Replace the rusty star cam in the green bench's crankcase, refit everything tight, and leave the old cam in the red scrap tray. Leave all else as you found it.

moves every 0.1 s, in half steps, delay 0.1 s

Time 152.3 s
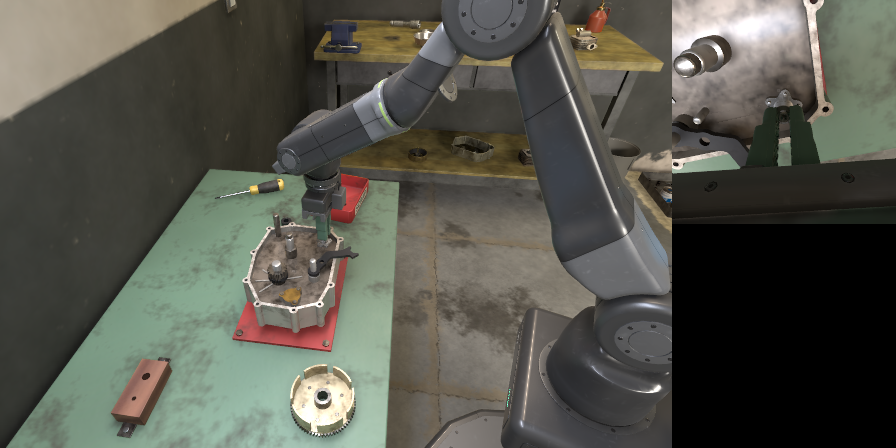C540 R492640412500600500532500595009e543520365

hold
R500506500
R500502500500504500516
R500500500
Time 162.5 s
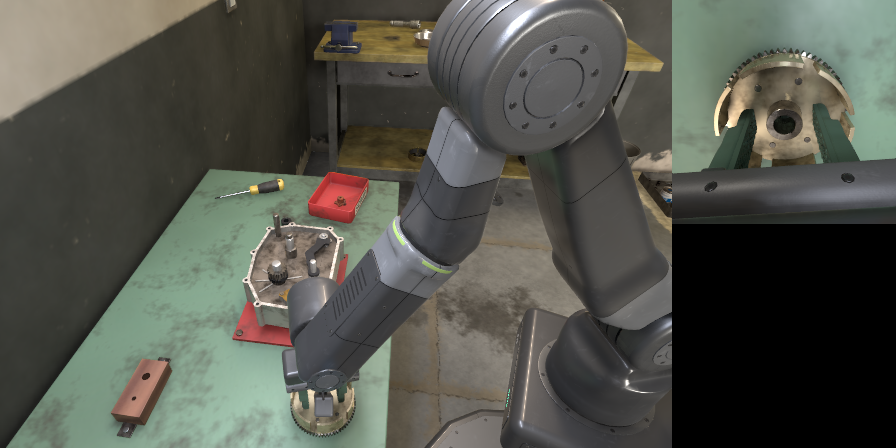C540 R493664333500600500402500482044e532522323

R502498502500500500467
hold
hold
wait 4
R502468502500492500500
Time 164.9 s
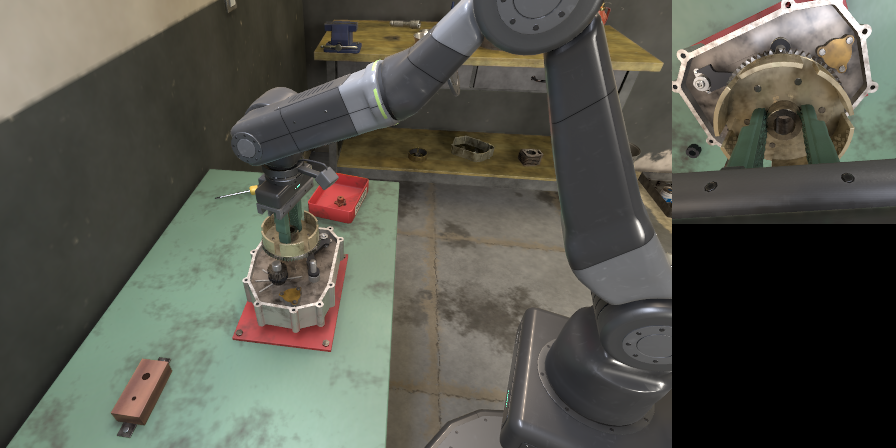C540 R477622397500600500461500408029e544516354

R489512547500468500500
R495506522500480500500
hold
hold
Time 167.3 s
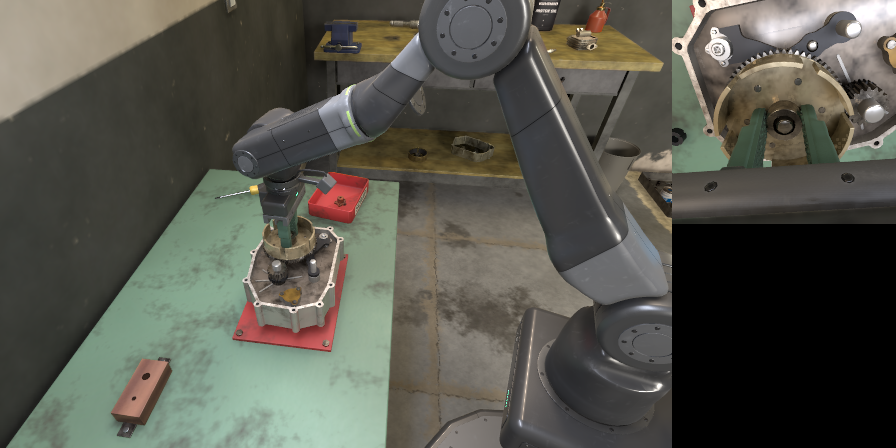C540 R475637403500600500476500403029e536523360

R502500498
hold
hold
R502496498
R502496498500500500517
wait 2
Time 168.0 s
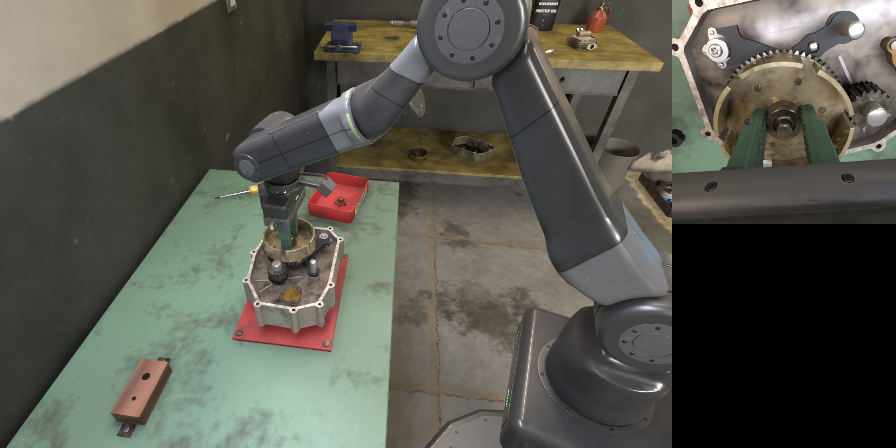C540 R475637403500600500476500403038e536523360

hold
hold
R500498500
hold
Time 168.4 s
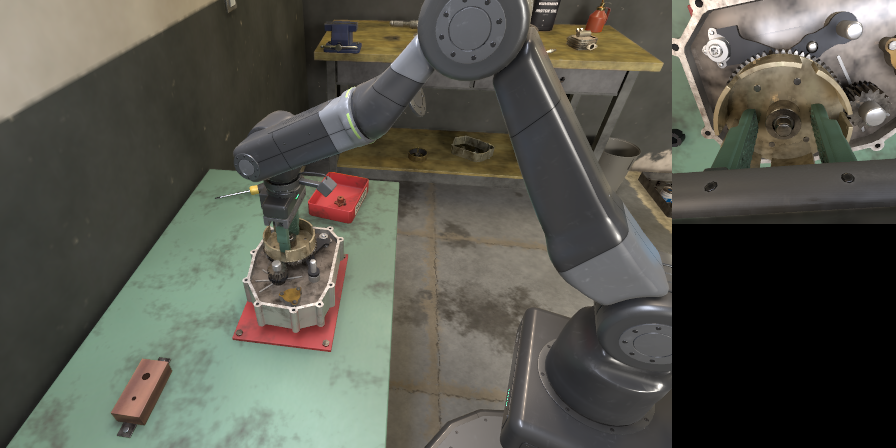C540 R475637403500600500476500403046e536523360

hold
hold
R502468500500494500500
R502440502500488500500
R499438516500480500500
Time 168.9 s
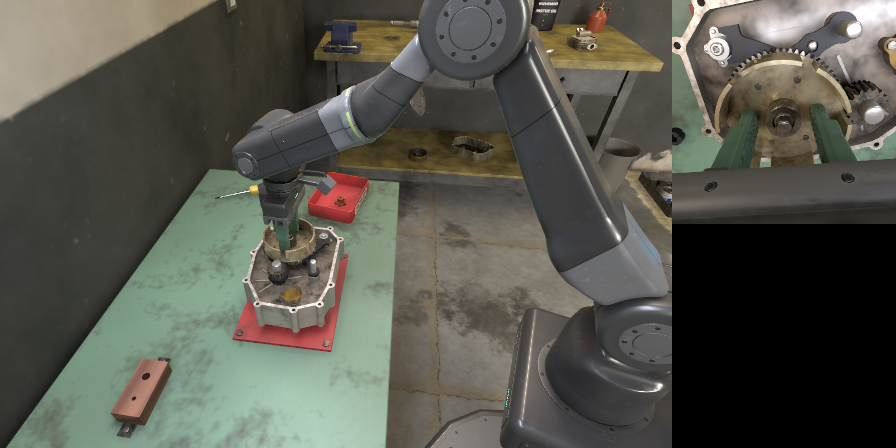C540 R475632403500600500479500402046e539520359

R496456536500474500500
R488478567500470500500
R485498591500470500500
R484508599500470500500
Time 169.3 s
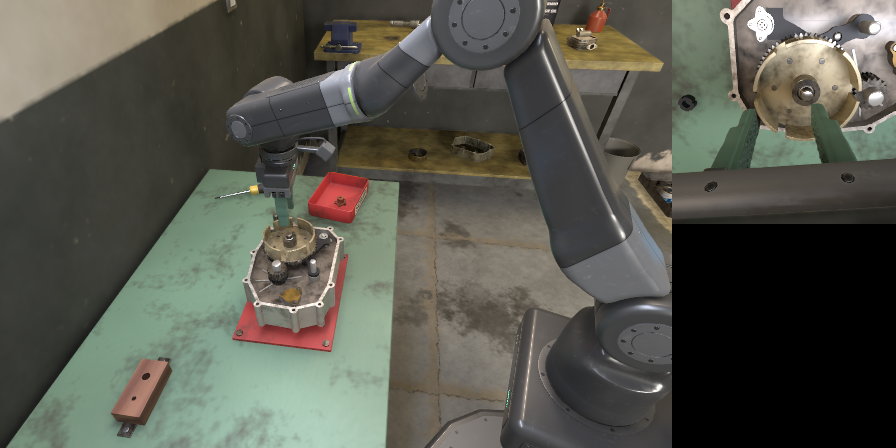C540 R473624414500600500500500400046e537524366

R484510595500470500500
R487518581500470500500
R490532566502472502500
R491554560502472502500
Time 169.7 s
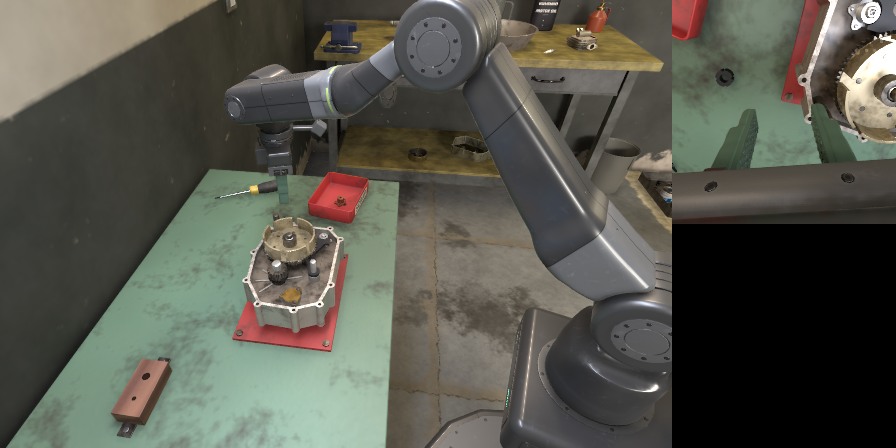C540 R470628434501600499523499403046e532535377

R491574560502470500500
R489586559500470500500
R491584556500470500500
R493568546502470502500
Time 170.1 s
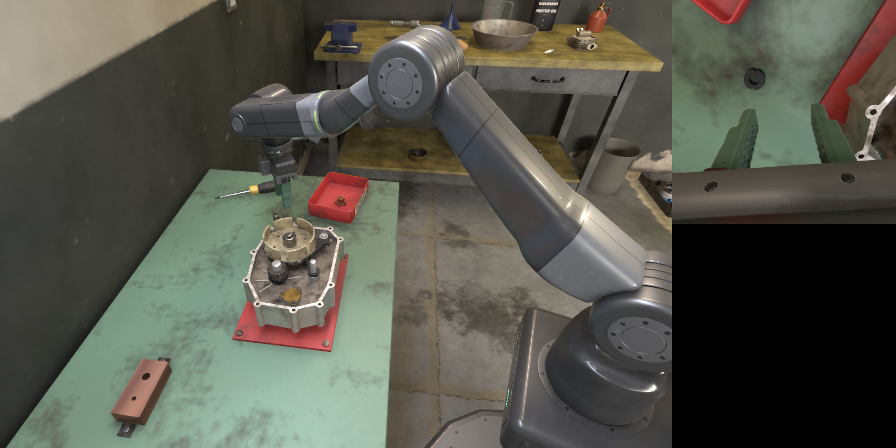C540 R467645448501600499544499410046e525551388

R494550532502474502500
R499524516502484500500
hold
R500498498
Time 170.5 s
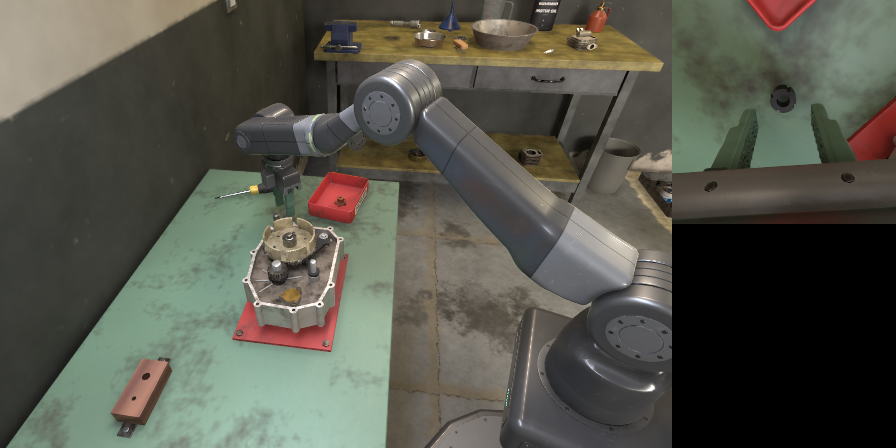C540 R466655454500600500558500419046e523558391

hold
R500502498
R500522496
R502546496
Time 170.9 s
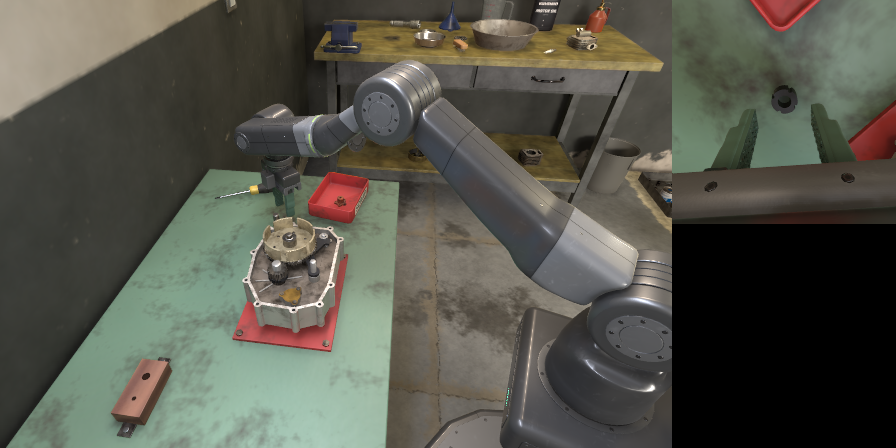C540 R466656454500600500558500419046e523559391

R502552496
R502540498
R500522498
hold
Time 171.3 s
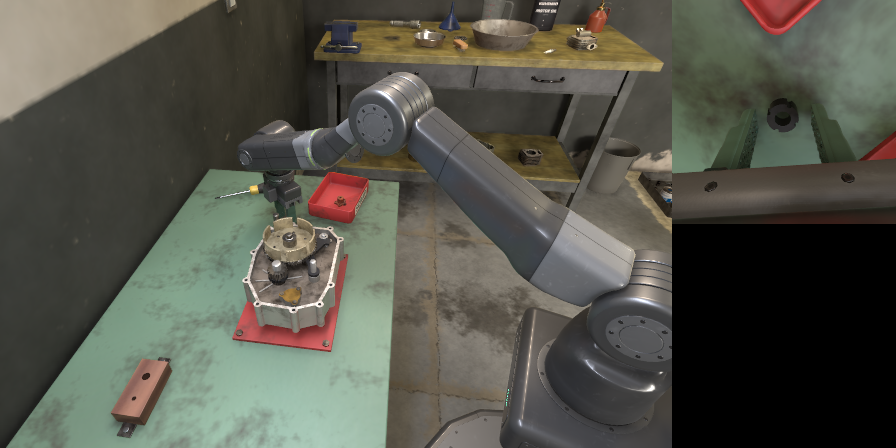C540 R466666454500600500558500418046e521564393

hold
R502498498500500500460
R502498498500500500460
R502498498500500500460
hold
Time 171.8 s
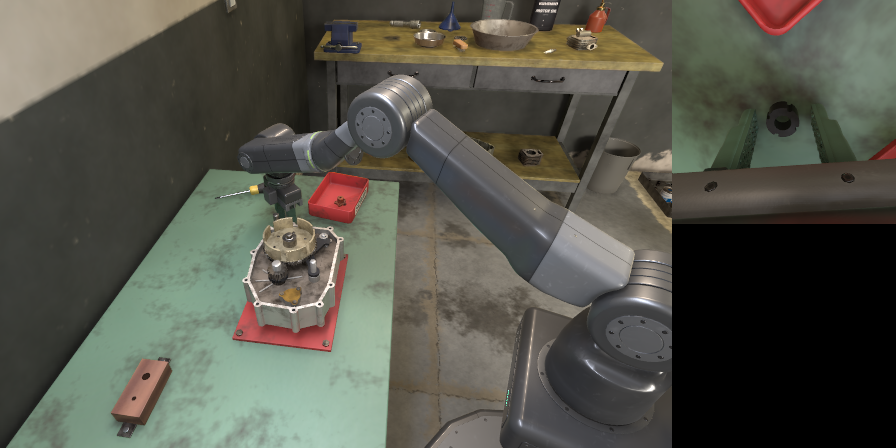C540 R466666454500600500558500418026e521564393

R500498498500500500472
hold
hold
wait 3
R502480498500490502500
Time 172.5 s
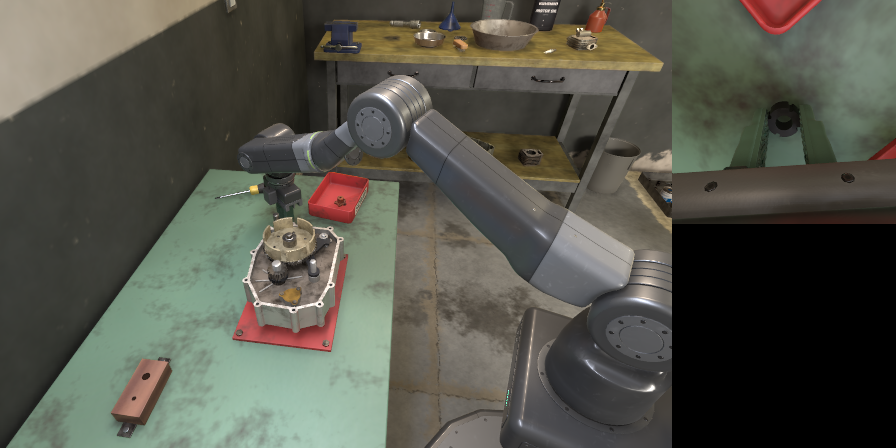C540 R466666454500600500558500418026e521564393

R502460498500478502500
R502446494500472500500
R503444488500466498500
R503444482500464500500
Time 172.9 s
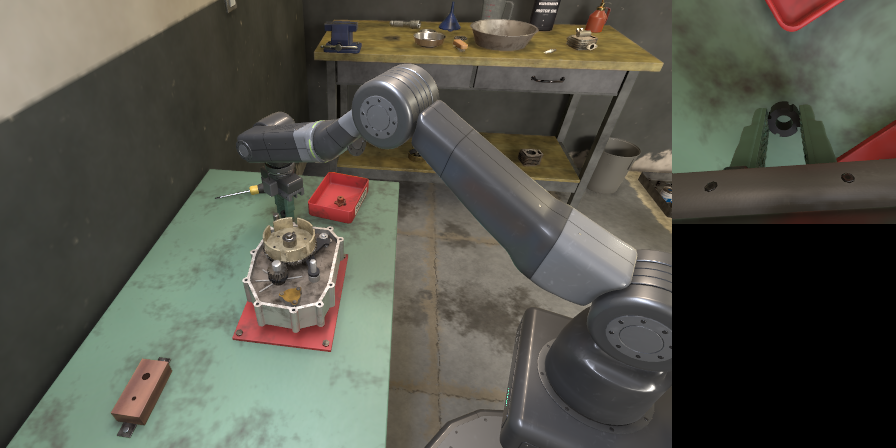C540 R466656453500600500574500432026e523557391

R505446478500464500500
R505448474500464500500
R506450470500462500500
R508452466500462500500
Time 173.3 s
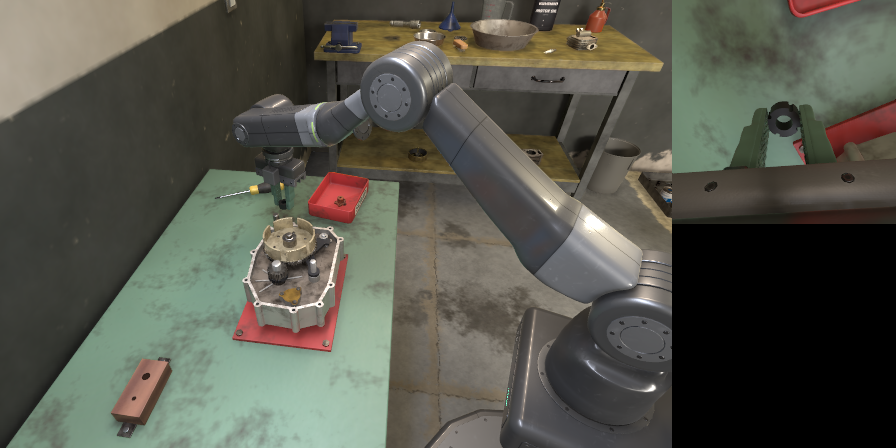C540 R467645447500600500590500456026e526548386

R508452464500464500500
R506452464500464500500
R506452466500464500500
R508454464500464500500
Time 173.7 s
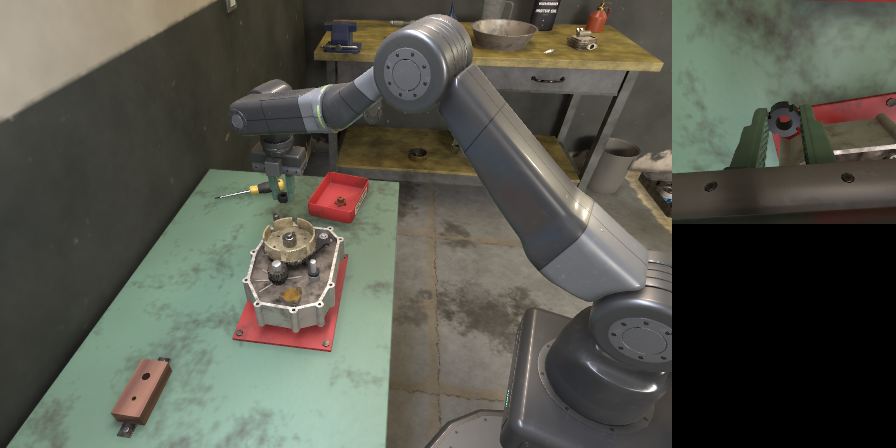C540 R468635440500600500599500483026e530539380

R508456462500464500500
R508460462500464500500
R508468464498464498500
R506480464498464498500
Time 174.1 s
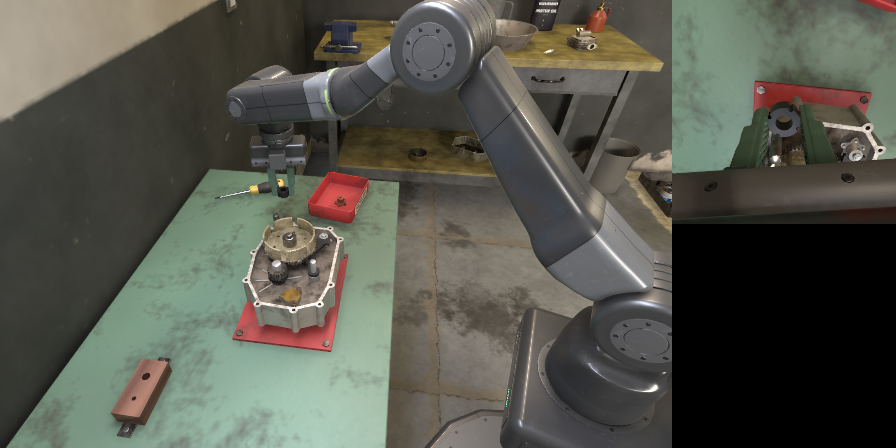C540 R470626431500600500599500515026e533532374

R506490464500462500500
R511494457500462502500
R511496449500464500500
R511496445500464500500
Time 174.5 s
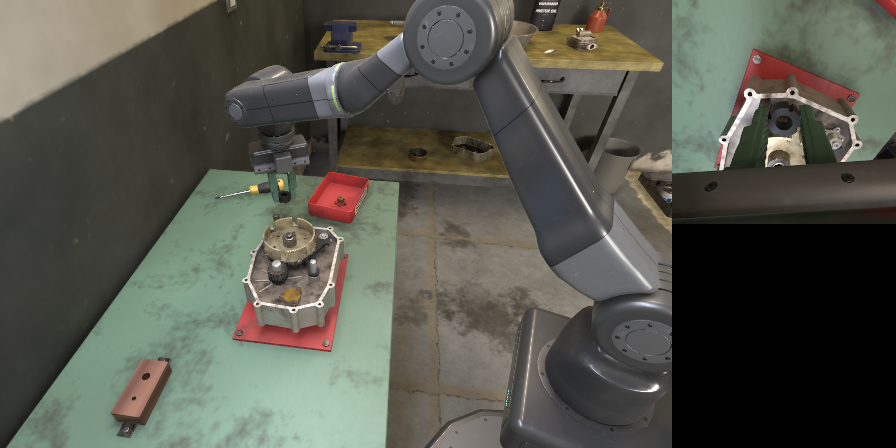C540 R472625423500600500592500539026e536526369

R511498445500464500500
R511498443500464500500
R511498445500464500500
R511502449500464500500
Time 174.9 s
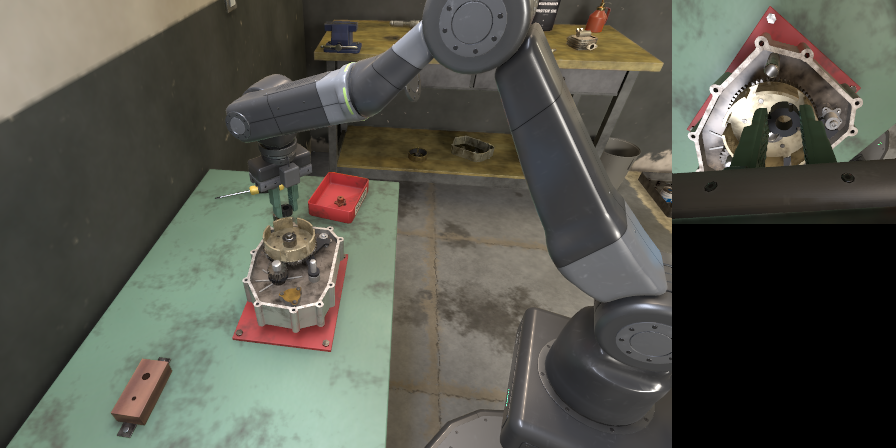C540 R474625410500600500577500564026e539521362

R510506459498464500500
R508510470498464500500
R505510484500466500500
R502506492500480500500
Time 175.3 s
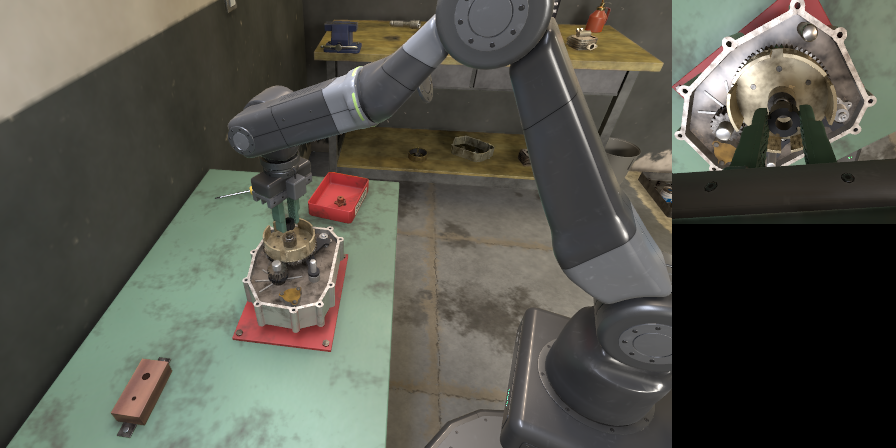C540 R475627403500600500557500582026e540520359

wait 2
R502498500
hold
R502500500500498500500
R502504500
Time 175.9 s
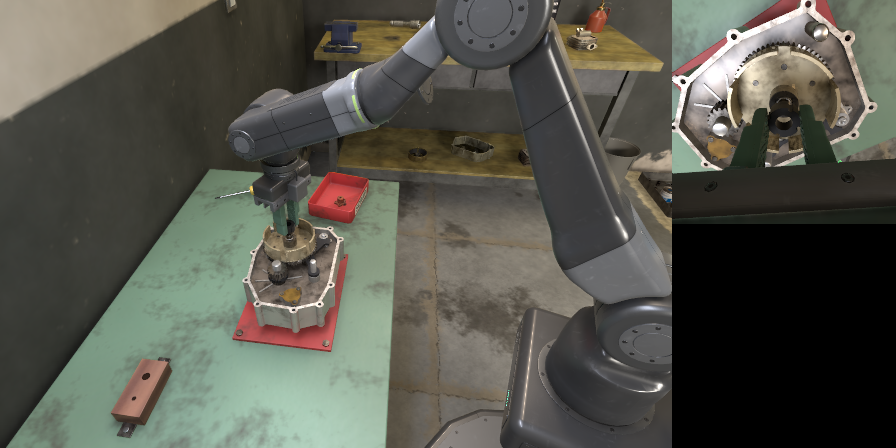C540 R475628403500600500554500584026e540520359

R502512500
R502518498
R502518498
R502514498
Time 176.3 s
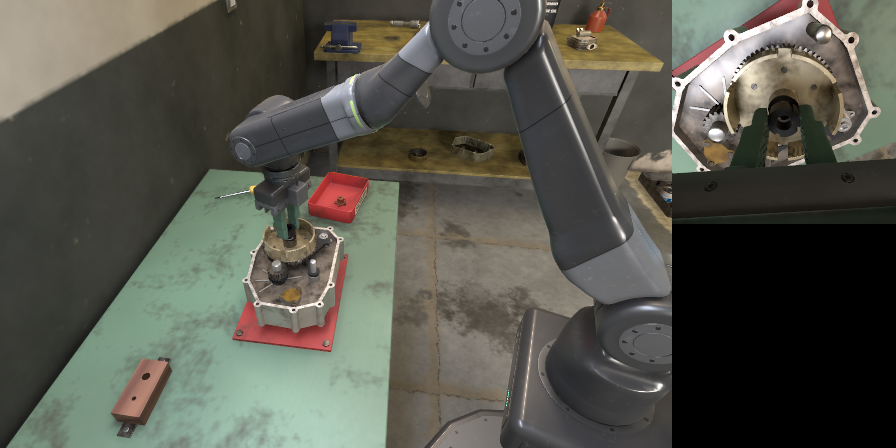C540 R475631403500600500554500584026e538521359

R502508500
hold
hold
R502502500500544500500
R502502500500588500500
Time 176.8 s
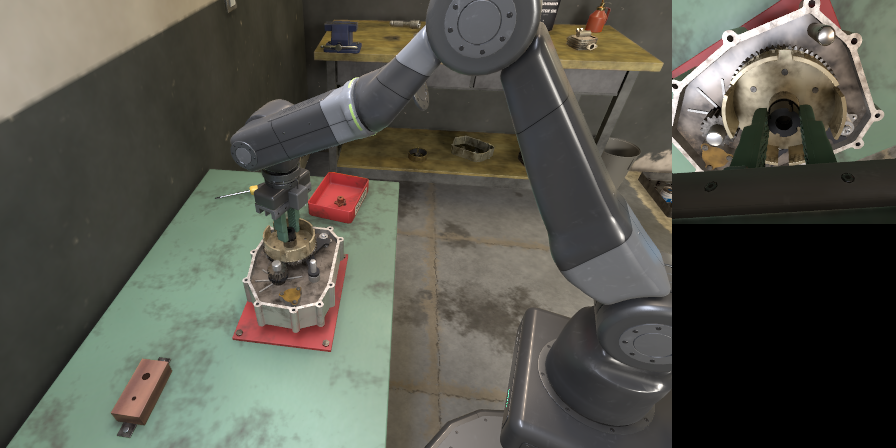C540 R475632403500600500558500581026e538521360

R502502500502604500500
R502502500502604500500
R502502500500604500500
R502502500500604500500
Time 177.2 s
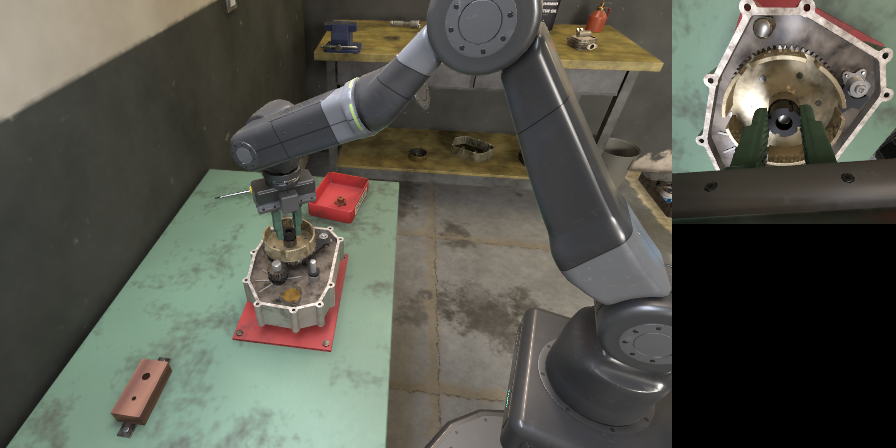C540 R475632403500600500598500518026e538521360

R502502500500604500500
R502502500500604500500
R502502500500606500500
R502502500500606500500
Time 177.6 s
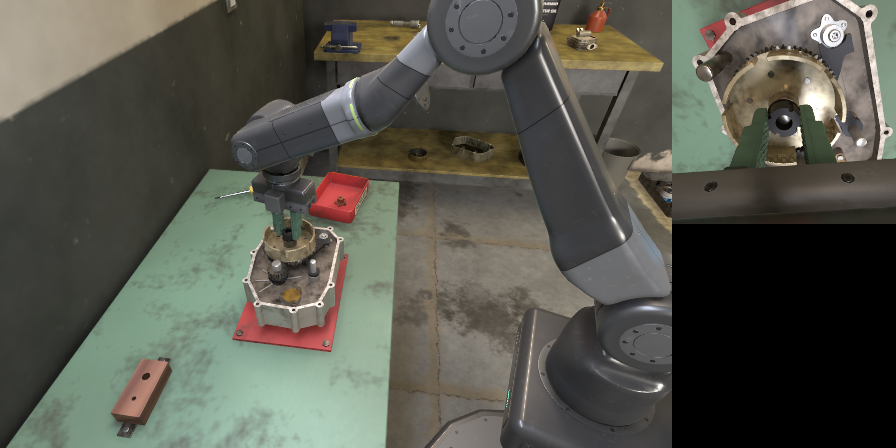C540 R475632403500600500582500442026e538521360

R502502500500604500500
R502502500500604500500
R502502500500604500500
R500502500500604500500
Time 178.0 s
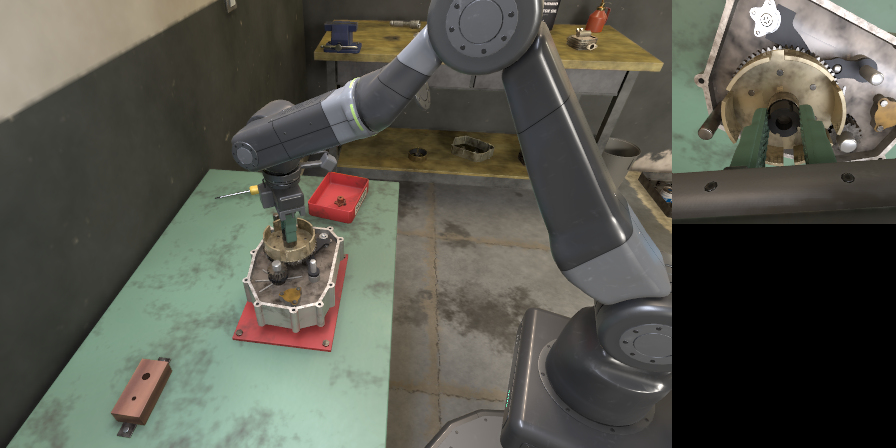C540 R475632403500600500516500401026e538521359

R500504500500604500500
R500504500500604500500
R502504500500604500500
R502504500500604500500
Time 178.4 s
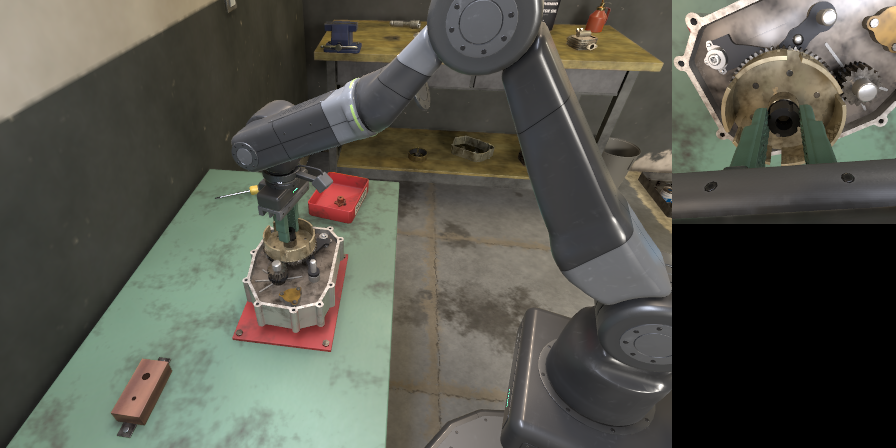C540 R475632403500600500434500425026e538521359

R502504500500606500500
R502504500500606500500
R502504500500604500500
R502504500500604500500
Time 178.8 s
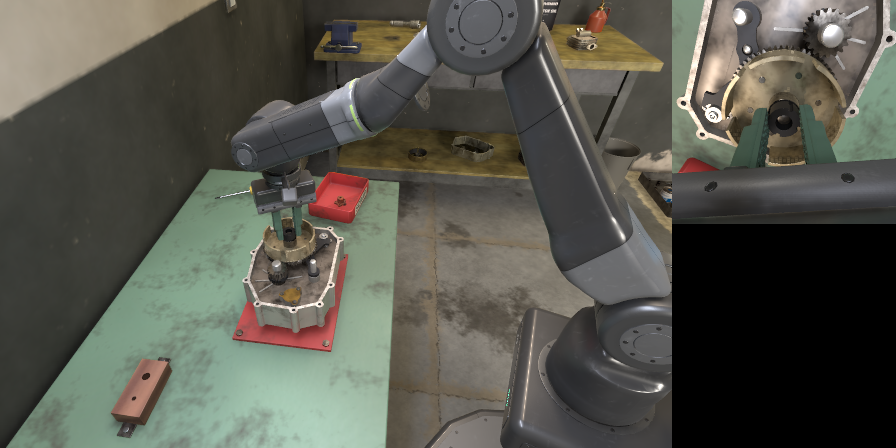C540 R475632403500600500401500485026e538521359

R502504500500604500500
R502504500500604500500
R502504500500604500500
R502504500500604500500
